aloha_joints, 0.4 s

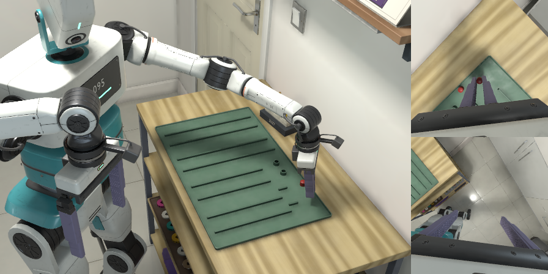R joints -12 127 32 104 -51 95 -150, 372 -348 405, 0 0 -100, 0 -100 0, 128. L joints 67 26 -66 48 -118 78 -152, 648 291 49, 16 3 -99, 15 -99 0, 17. Torso joints 392. Base. Camera 837 -897 1149, -32 72 -61, 91 41 0
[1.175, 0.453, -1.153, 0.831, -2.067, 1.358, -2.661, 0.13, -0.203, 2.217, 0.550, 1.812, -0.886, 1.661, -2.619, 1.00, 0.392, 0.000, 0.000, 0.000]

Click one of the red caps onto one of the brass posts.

[1.115, 0.767, -1.067, 1.157, -2.017, 1.468, -2.566, 0.00, -0.202, 2.219, 0.552, 1.808, -0.884, 1.663, -2.621, 1.00, 0.391, 0.000, 0.000, 0.000]
